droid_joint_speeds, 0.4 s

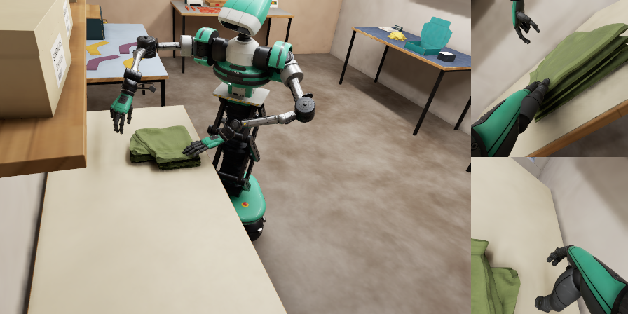R joints 93 60 -94 86 -110 52 -156, 616 -328 982, 2 -10 -99, 99 14 0, 72, tips 15 3 124, 24 90 126, 6 90 126, -10 40 66, -21 39 60. L joints 61 41 -93 107 18 -31 49, 448 -17 813, 19 -18 -96, -64 72 -26, 30, tips 56 -104 74, 27 -143 97, 5 -155 100, -17 -145 97, -40 -123 85. Torso joints 289. Base. Camera 1709 512 1748, -80 -23 -56, -34 94 9

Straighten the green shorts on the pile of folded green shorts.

[0.00, 0.00, 0.00, 0.00, 0.00, 0.00, 0.00, 0.25, 0.000, 0.000, 0.000, 0.000, 0.000, 0.000, 0.000, 0.000, 0.000, 0.000, 0.000, 0.000, 0.000, 0.000, 0.000, -0.01, 0.03, 0.00, 0.03, -0.01, 0.00, 0.00, 0.85, 0.000, 0.000, 0.000, 0.000, 0.000, 0.000, 0.000, 0.003, 0.001, -0.003, 0.003, 0.002, 0.000, 0.000, 0.000, 0.000, 0.000, 0.000, 0.000]
